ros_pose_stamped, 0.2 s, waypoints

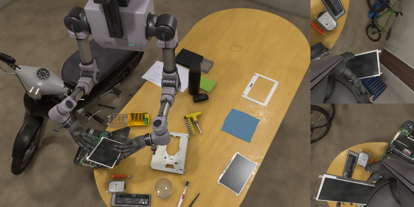R 483 -101 367, 21 96 -16, 13 -19 -97, 96, tips 15 -12 123, 28 125 114, 5 105 127, -16 107 121, -40 102 103. L 485 56 400, 17 -89 42, -29 36 89, 96, tips 15 12 123, 31 -145 95, 5 -99 125, -15 -98 122, -44 -122 86. Base. Camera 1130 458 1695, -57 -17 -80, -20 98 -6
right_pose: {position: {x: 0.4833, y: -0.1008, z: 0.3667}, orientation: {x: -0.761, y: 0.018, z: -0.122, w: 0.637}}
right_gripper: {position: 0.0960}
right_thumb: {thumb_x: 0.0150, thumb_y: -0.0122, thumb_z: 0.1229}
right_index: {index_x: 0.0281, index_y: 0.1253, index_z: 0.1142}
right_middle: {middle_x: 0.0050, middle_y: 0.1055, middle_z: 0.1273}
right_ring: {ring_x: -0.0162, ring_y: 0.1072, ring_z: 0.1214}
right_little: {little_x: -0.0397, little_y: 0.1020, little_z: 0.1032}
left_pose: {position: {x: 0.4850, y: 0.0555, z: 0.4000}, orientation: {x: 0.538, y: -0.005, z: 0.170, w: 0.826}}
left_gripper: {position: 0.0960}
left_thumb: {thumb_x: 0.0150, thumb_y: 0.0122, thumb_z: 0.1229}
left_index: {index_x: 0.0305, index_y: -0.1451, index_z: 0.0945}
left_middle: {middle_x: 0.0050, middle_y: -0.0987, middle_z: 0.1253}
left_ring: {ring_x: -0.0154, ring_y: -0.0983, ring_z: 0.1218}
left_little: {little_x: -0.0442, little_y: -0.1216, little_z: 0.0857}
base: {forward: 0.0000, left: 0.0000, turn_left: 0.000}

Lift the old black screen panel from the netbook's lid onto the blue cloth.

right_pose: {position: {x: 0.4834, y: -0.0933, z: 0.3683}, orientation: {x: -0.751, y: 0.017, z: -0.124, w: 0.649}}
right_thumb: {thumb_x: 0.0150, thumb_y: -0.0120, thumb_z: 0.1231}
right_index: {index_x: 0.0280, index_y: 0.1253, index_z: 0.1142}
right_middle: {middle_x: 0.0050, middle_y: 0.0978, middle_z: 0.1298}
right_ring: {ring_x: -0.0166, ring_y: 0.1075, ring_z: 0.1216}
left_pose: {position: {x: 0.4828, y: 0.0518, z: 0.4026}, orientation: {x: 0.521, y: -0.001, z: 0.159, w: 0.838}}
left_thumb: {thumb_x: 0.0150, thumb_y: 0.0119, thumb_z: 0.1231}
left_index: {index_x: 0.0285, index_y: -0.1321, index_z: 0.1075}
left_middle: {middle_x: 0.0050, middle_y: -0.0982, middle_z: 0.1253}
left_ring: {ring_x: -0.0149, ring_y: -0.0982, ring_z: 0.1218}
left_little: {little_x: -0.0445, little_y: -0.1214, little_z: 0.0860}
base: {forward: -0.0124, left: 0.0079, turn_left: 0.061}
